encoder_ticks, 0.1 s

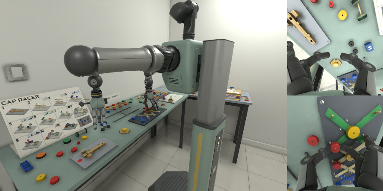R joints 93 21 -116 109 -65 -3 -15, 428 -75 31, -3 0 -100, -98 -21 3, 22, tips 0 -20 142, 23 79 144, 0 20 145, -23 88 140. L joints 114 90 -121 126 -84 -4 -80, 345 439 112, 0 -1 -100, 90 -43 0, 24, tips 0 22 129, 23 -102 129, 0 -20 131, -23 -102 129. Torso joints 742. Base. Camera -343 751 460, 69 -67 -27, -70 -71 -1
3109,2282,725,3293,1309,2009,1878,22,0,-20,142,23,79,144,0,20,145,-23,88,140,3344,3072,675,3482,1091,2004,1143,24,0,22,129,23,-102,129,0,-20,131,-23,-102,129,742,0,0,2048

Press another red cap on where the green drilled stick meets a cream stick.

3107,2283,724,3294,1310,2006,1877,8,0,-16,141,23,78,145,0,13,144,-23,89,141,3344,3072,674,3482,1091,2004,1143,25,0,22,129,23,-102,130,0,-20,131,-23,-103,129,742,0,0,2048
